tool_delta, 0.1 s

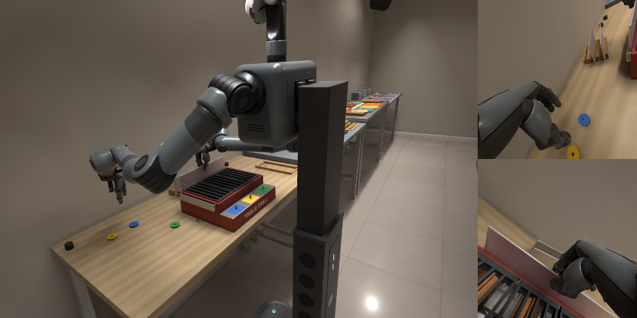R -212 479 1264, -9 99 5, -80 -10 60, 3, tips 16 36 123, 24 55 125, 6 55 124, -14 43 56. L -520 488 991, 0 100 0, 32 0 -95, 52, tips 17 -12 124, 27 -81 125, 6 -81 124, -13 -40 66. Base. Camera 656, -2 33 94, 100 6 0

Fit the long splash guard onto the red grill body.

R500503480500500500508t500495500i501507500m500506500r500499502 L500500500500500500501t500500500i500500500m500500500r500500500 B500500500
